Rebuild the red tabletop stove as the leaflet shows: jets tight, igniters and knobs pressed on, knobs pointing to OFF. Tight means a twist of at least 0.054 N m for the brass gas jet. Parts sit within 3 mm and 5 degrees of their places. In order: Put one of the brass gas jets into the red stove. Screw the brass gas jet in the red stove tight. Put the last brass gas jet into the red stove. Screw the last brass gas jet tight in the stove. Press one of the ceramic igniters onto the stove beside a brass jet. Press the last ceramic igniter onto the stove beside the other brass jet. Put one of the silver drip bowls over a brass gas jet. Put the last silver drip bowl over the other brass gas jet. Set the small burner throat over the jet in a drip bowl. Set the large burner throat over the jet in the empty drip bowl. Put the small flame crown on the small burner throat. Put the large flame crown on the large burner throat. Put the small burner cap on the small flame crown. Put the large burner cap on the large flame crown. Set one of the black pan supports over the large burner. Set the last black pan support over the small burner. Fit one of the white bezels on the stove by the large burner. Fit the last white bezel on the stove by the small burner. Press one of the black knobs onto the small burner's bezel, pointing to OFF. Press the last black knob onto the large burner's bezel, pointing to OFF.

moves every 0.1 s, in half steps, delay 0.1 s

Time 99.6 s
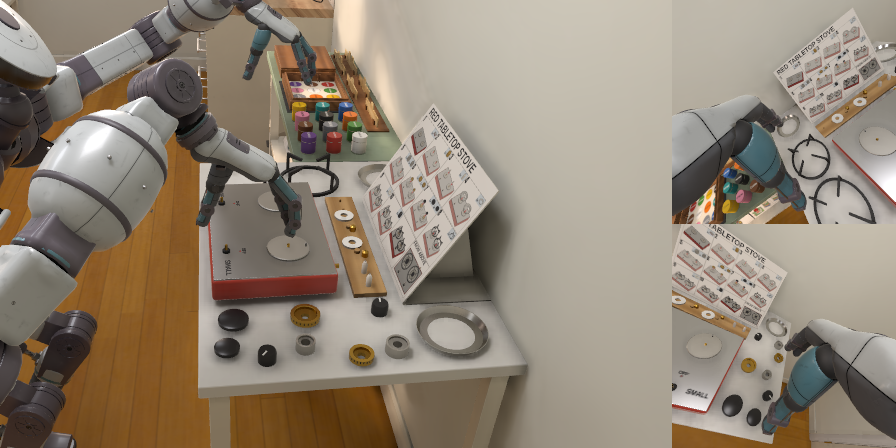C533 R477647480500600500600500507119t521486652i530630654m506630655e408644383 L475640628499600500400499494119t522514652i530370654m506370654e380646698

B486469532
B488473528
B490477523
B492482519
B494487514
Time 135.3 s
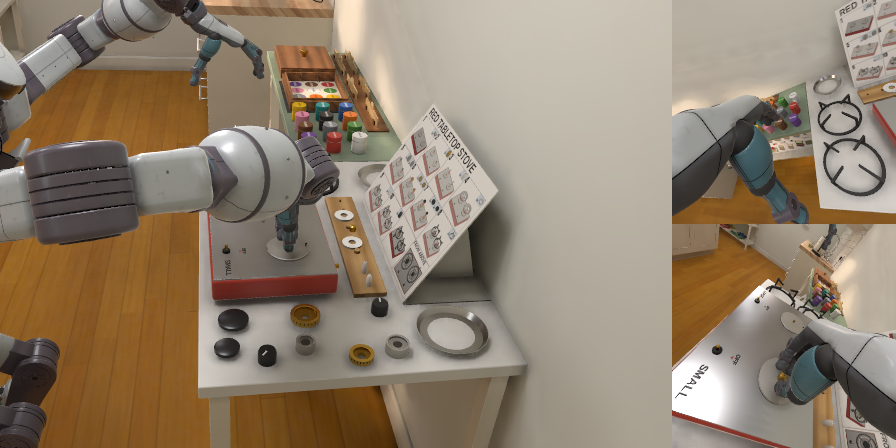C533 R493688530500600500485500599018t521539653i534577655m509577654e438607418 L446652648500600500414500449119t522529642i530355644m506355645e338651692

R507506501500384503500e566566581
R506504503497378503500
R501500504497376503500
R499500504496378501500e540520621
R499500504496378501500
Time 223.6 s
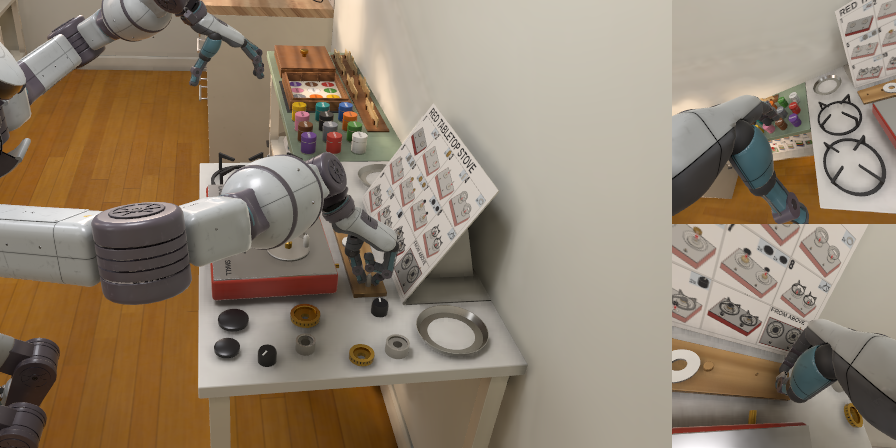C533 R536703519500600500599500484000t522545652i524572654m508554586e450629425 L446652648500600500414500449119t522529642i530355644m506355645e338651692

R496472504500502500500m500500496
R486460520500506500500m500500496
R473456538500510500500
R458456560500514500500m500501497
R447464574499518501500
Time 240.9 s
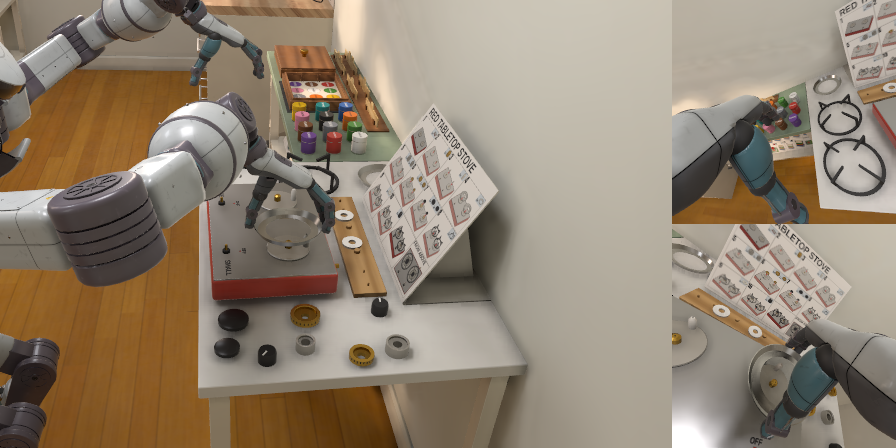C533 R493680531503600493600498509119t522481649i530634651m506634653e443616418 L446652648500600500414500449119t522529642i530355644m506355645e338651692

hold
R503514500503500500500
R503528500504500501500
R501536499504500501500
R501534499
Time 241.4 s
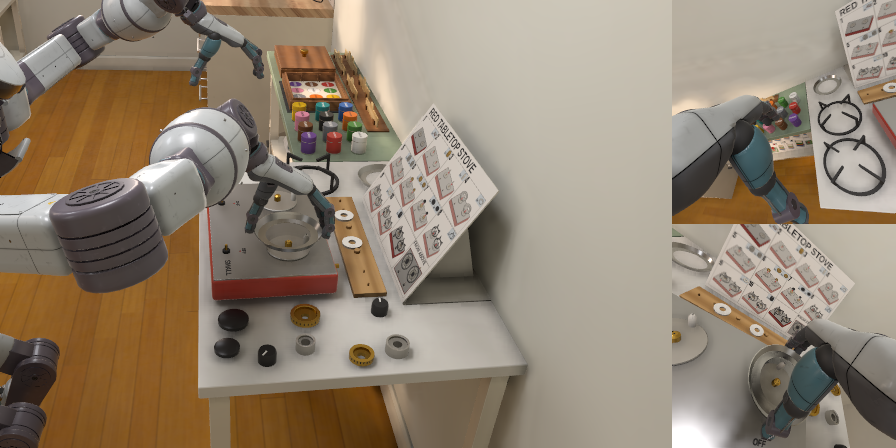C533 R493685531502600496600498509119t521480649i530633652m506633654e443619417 L446652648500600500414500449119t522529642i530355644m506355645e338651692

R500532500e504510501
R499530501e503506500
R499524501
R500518500
R500508500
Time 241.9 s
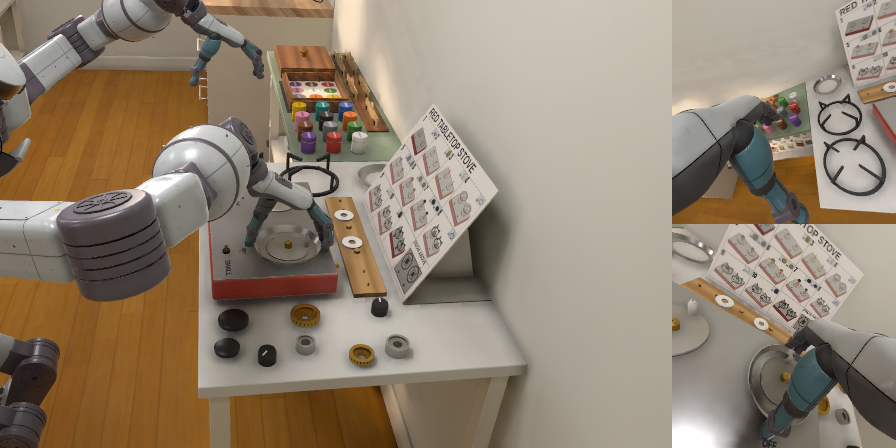C533 R493692531502600496600498509119t521480649i530633652m506633654e444621417 L446652648500600500414500449119t522529642i530355644m506355645e338651692

hold
hold
hold
Rt500506502i500496502m500497501 L516492499
Rt501500500i501500500m500500501 L534486497
Rt500499500i500500499m500500499 L564494496
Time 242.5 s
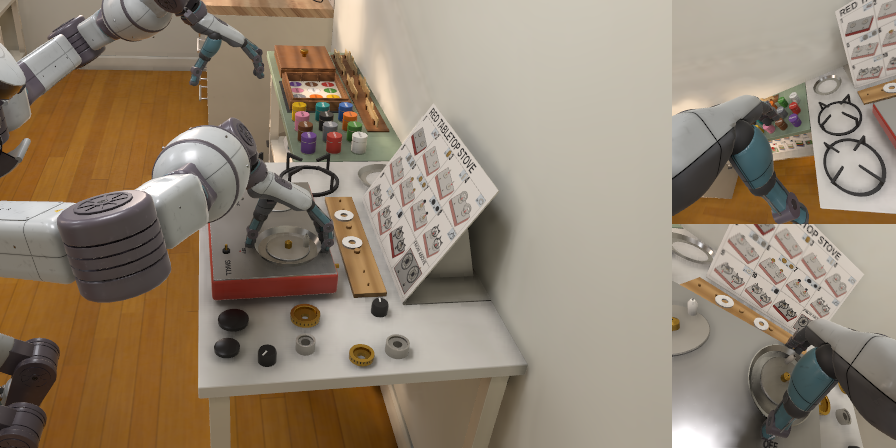C533 R493692531503600496600498509119t521480649i530634652m505634654e444622417 L448651647500600500414500449119t522529642i530355644m506355645e342651691

R501500499t500499499i500500499m500500499 L585510495503500500500
R501486499i499501499m500501499 L598524494e578504482
R500468494t500499499i499502499 L600532494503500500500e575502479
R496450476500502500500t500495496i500505497m500506496 L598534494503500500500e575506477
R495440452501504501500t500493495i500508495m500509493 L598538494e570512477
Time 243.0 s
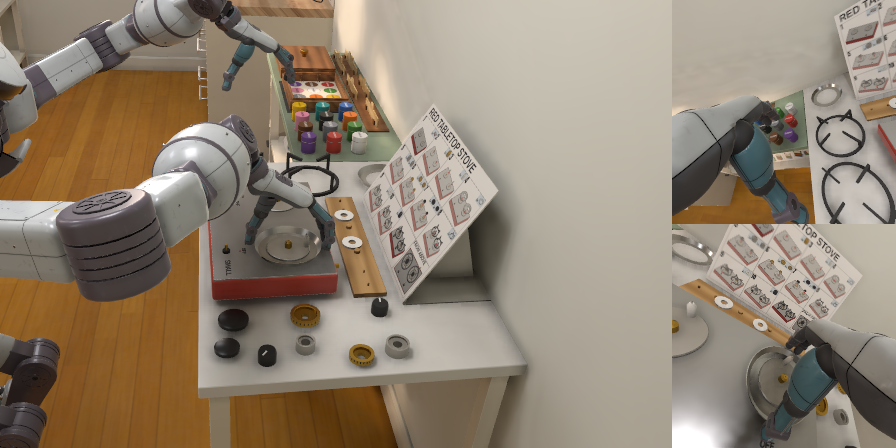C533 R494689531502600496600498509119t521478648i530635650m505635653e444620417 L469655646499600501414500449119t522529642i530355644m506355645e358651687

R495440429501506501500t501493495i500508494m500509493e464504435 L599540492504500499500e570512474
R494444416501508501500t499497498e463524425 L599542492e567510471
R492450409501510501500t500499499e457524425 L599544492e564512468
R491450408501510501500i500501500e457532427 L596546495e563514467
R491452408500508500500e454530430 L593546495503500497500e565514464
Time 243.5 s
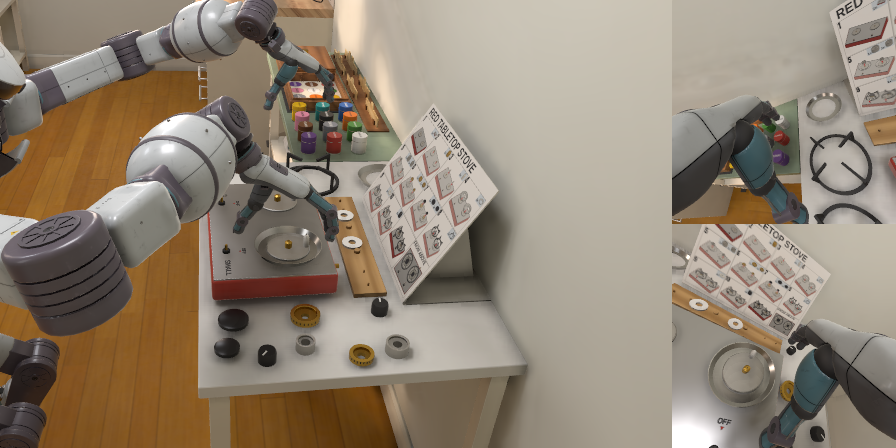C533 R491673510502600498600498502119t522471643i530645644m505645645e432624396 L497666644498600503414500449119t522529642i530355644m506355645e381654677

R494456405499508501500e448518433 L593548495504500499500e565514461
R492458404500510503500e450522437 L595550494e565514458
R491458405501510501500e451532442 L596548495503500497500e563514455
R492460404501510501500 L595550494e563516453
R491464402499510501500 L593554495503500497500e558514451
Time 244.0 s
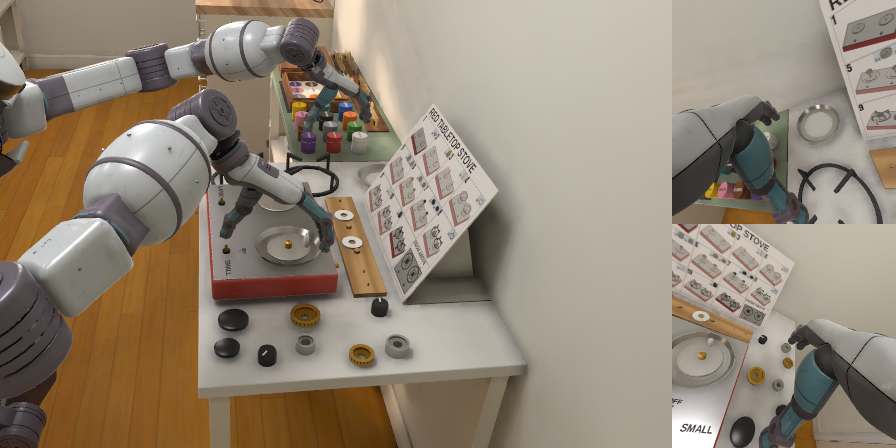C533 R489662487501600499600499495119t522471642i530645644m505645645e420630382 L520677643497600504414500449119t522529642i530355644m506355645e395657668

R491464402500510500500 L591556495504500499500
R491466402501508501500e447530454 L589554497
R492472407501508501500e452534460 L585556495503500497500
R494480414500508503500 L575552496
R495492438499506501500 L551544498503500497500
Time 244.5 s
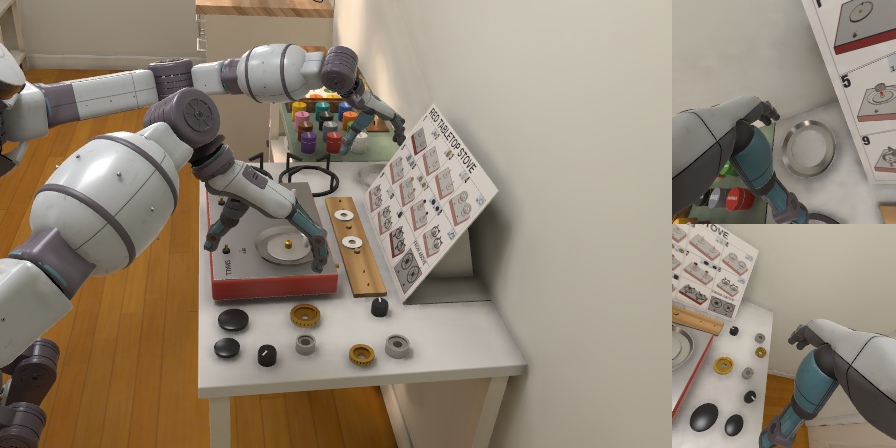C533 R486653462501600500599499487119t522471642i530645644m505645645e405636369 L543691642497600505414500449119t522529642i530355644m506354645e412660652

R495500460500504500500 L528534500
R497504483 L513518502
R499502496
L501500501
hold
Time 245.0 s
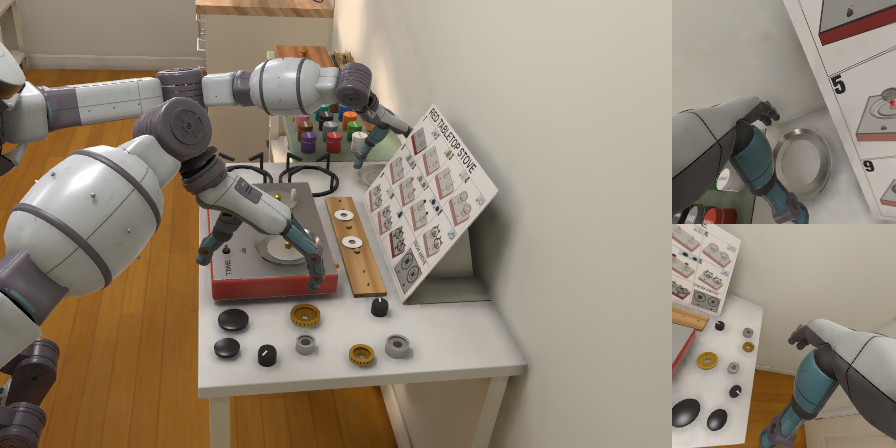C533 R485653452500600501599500484119t522471642i530645644m505645645e399639365 L551698641498600507414501449119t522529642i530355644m506354645e417662646

R500500500
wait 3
Rt500502502i500498502m501499501
Rt500506504i502493505m501495503
Rt500511507i503492506m502490506
Rt500513507i503487507m503488508
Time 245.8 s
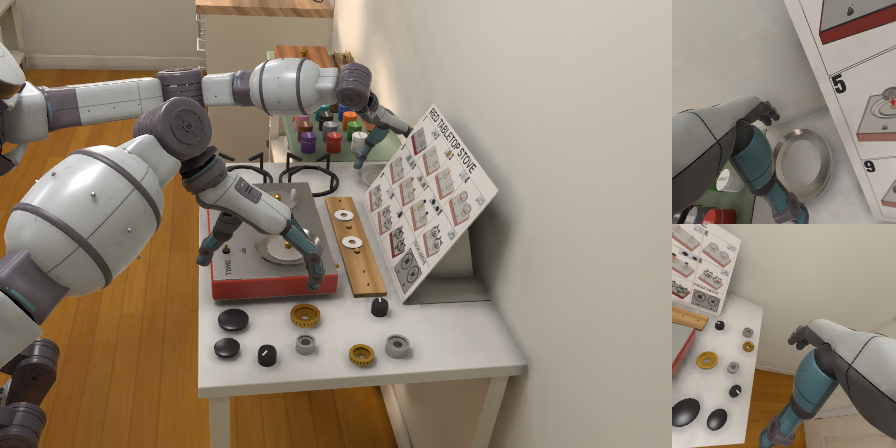C533 R485653452500600500599500484119t522474645i531641647m506642647e399639365 L551699641498600507414502449119t522529642i530355644m506354645e417662646

Rt503510506i502488506m502490507
Rt502506503i501494503
Rt499502501m500497501
hold
L500504497
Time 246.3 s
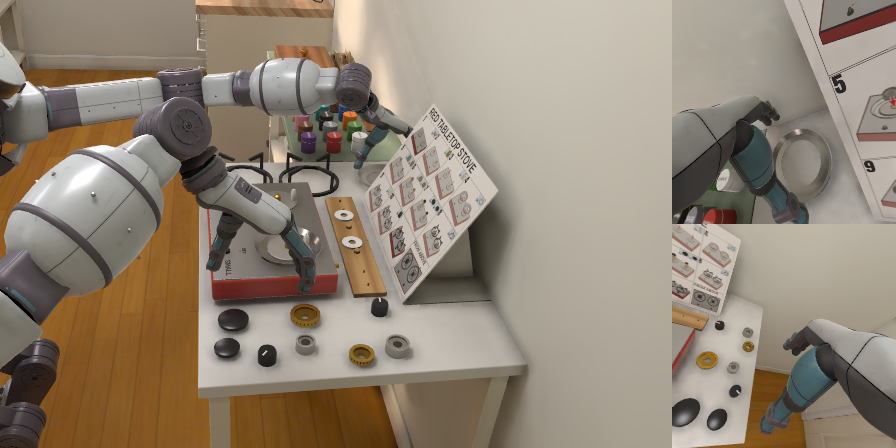C533 R485653452500600500599500484119t522486652i534630654m509630655e399639365 L551699641498600507414502449119t522529642i530355644m506354645e417662646

L500518494
L501536493
L500546494
L500546497t500499502i500503502m500502502
L500538500t500497503i500501501m500501500e497512503
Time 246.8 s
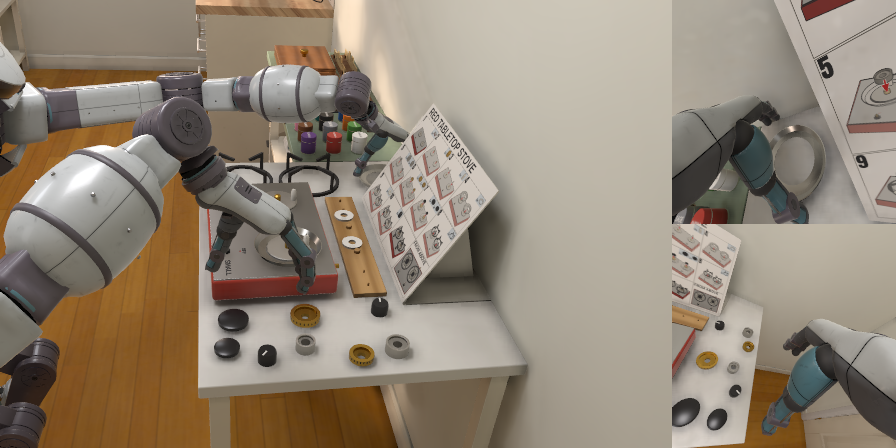C533 R485653452500600500599500484119t521486652i534630654m509630655e399639365 L551705640498600507414502449119t522529642i530355644m506354645e417666646

L500526500t500496501i500503501m500502500
L500512500t500499500i500502501m500502501
Lt500499501m500499500
Lt500497501i500503501m500501500
Lt500501500i500500501m500501501
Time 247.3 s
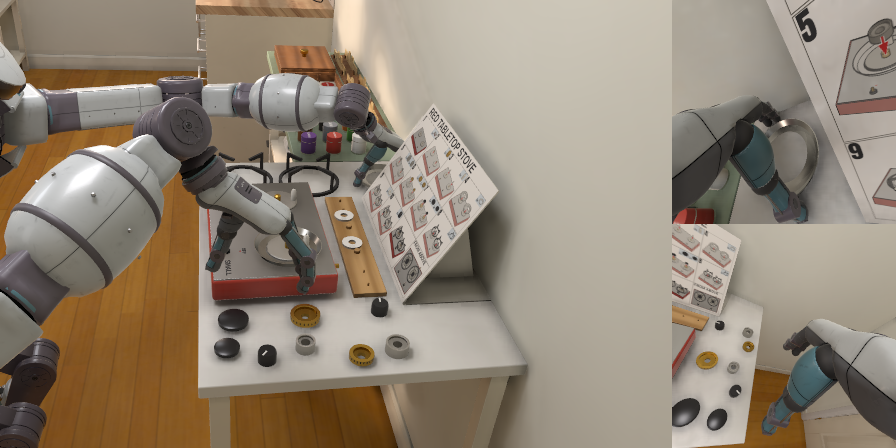C533 R485653452500600500599500484119t521486652i534630654m509630655e399640365 L551711640498600507414502449119t521526645i530359646m506356646e416668646

Lt500498502i500503503m500504504
Lt500497502m500504503
Lt500496502i500507504m500505503
Lt500496502i500508504m500506503
L500502500t500496502i500508504m500505503
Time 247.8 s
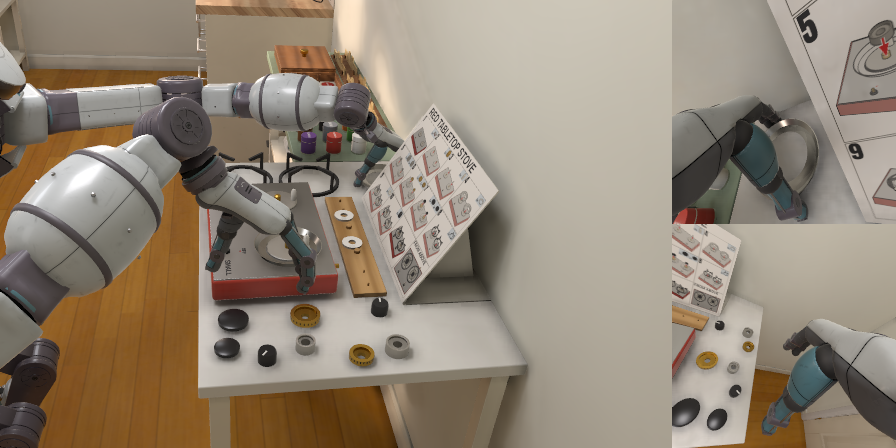C533 R485653452500600500599500484119t521486652i534630654m509630655e399640365 L551710640498600507414502449119t521523647i530364650m506361650e416668646

Lt500498501i500501500m500505503
Lt500502499m500506503
Lm500506503
Li500500499m500507502
Lm500508501
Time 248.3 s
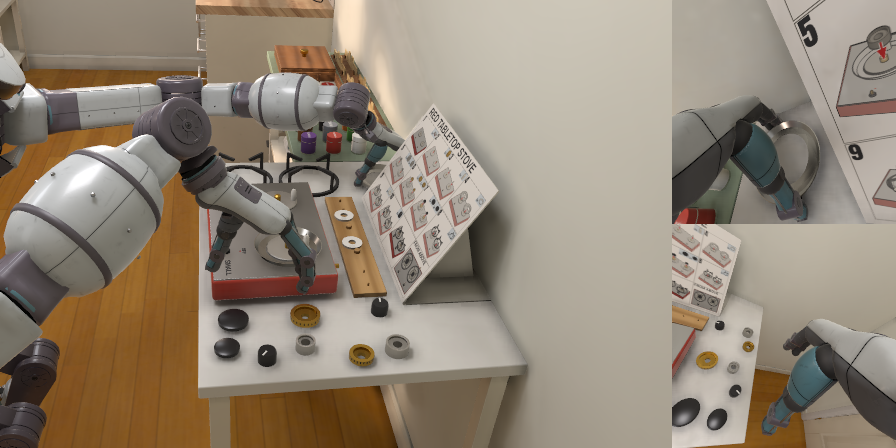C533 R485653452500600500599500484119t521486652i534630654m509630655e399640365 L552710640499600507414503449119t521525646i529367652m506365653e416668646

hold
hold
Lm500504501
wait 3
Lt500494502i500504502m501500500
Lt500489504i500508503m500502501
Lt500486505i500511504m500504501
Li500513504m500505501
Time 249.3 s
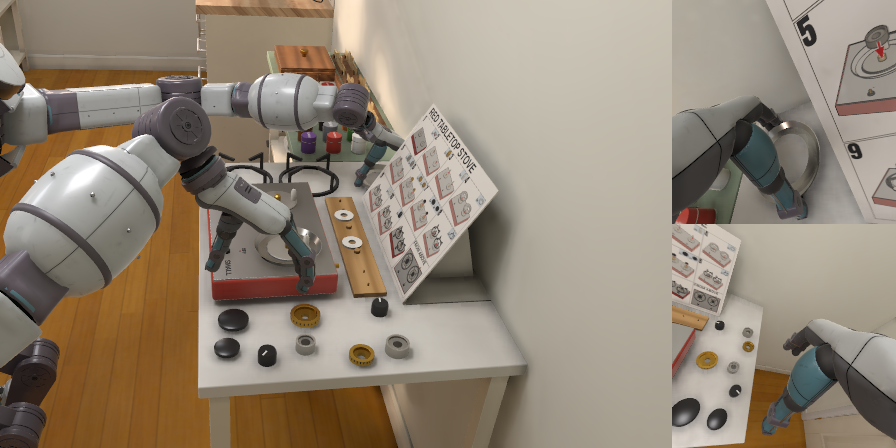C533 R485652452500600501599500484119t521486652i534630654m509630655e399640365 L551710640499600507414503449119t521521648i530367652m506368653e416668647

Lm500506501
Rt500503501i500496501m500497500 L500506503t500490502i500513504
Rt500507502i500493501m500493500 L500498503
Rt500510501i500491500m500490500 L496488501
Rt500511501i500494499m500489500 L489478503
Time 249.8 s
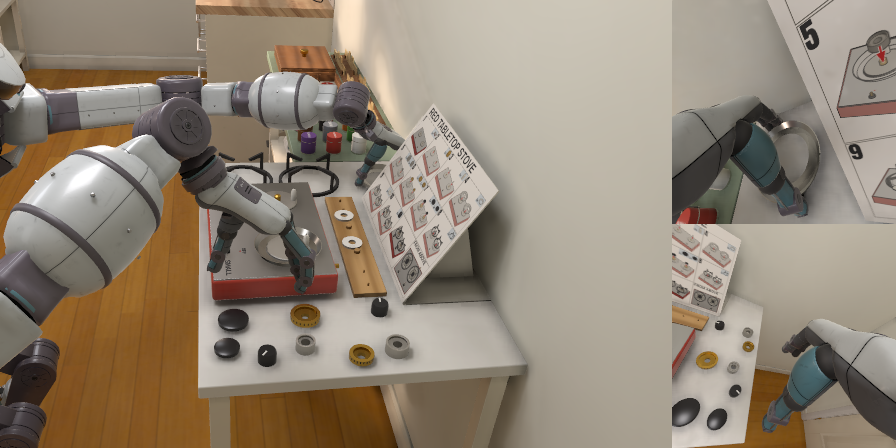C533 R485653452500600500599500484108t522493654i533620657m509623654e399640365 L551708640499600507414502449119t523520649i531368653m505368654e416667647

Rt500510500i500496498m501489500 L472466503
Rt500510500i500495499m501490500 L452456500t499490503i499508502m500504501
Rt500510500i500493500m500490500 L438440488
Rt500510500i500490500m500489500 L427436471e460476545
Rt500510500i500489500m500489500 L423442455m501506501e461476541
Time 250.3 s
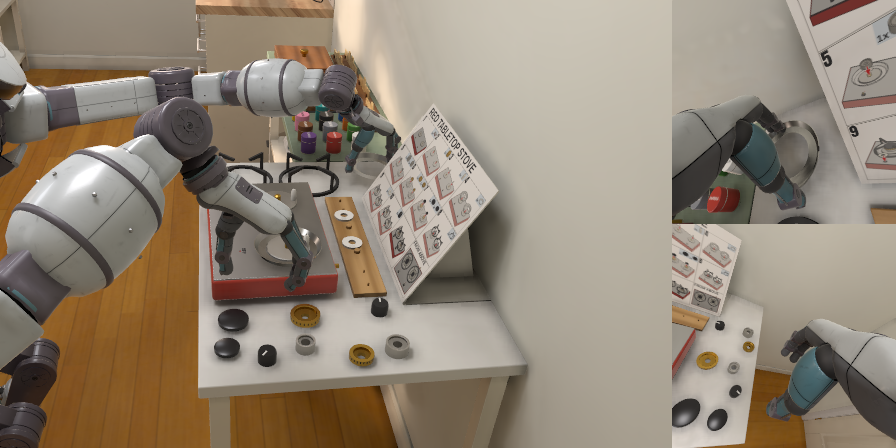C533 R485653452500600501599500484078t522509654i533609655m509606654e399640365 L538696638499600507414503449113t522512651i529385658m505369654e408664657

Rt500509500i500489500m500489500 L423450444m501507501e467482532
Rt500509500i500490500m500489500 L426458436i500498499e471488525
Rt500509500i500490500m500495500 L429462430t500488504i500505498m500515500e483488517
Rt500508500i500495500m500495500 L429468424e489490511
Rt500502500i500495500 L430472423e494490506
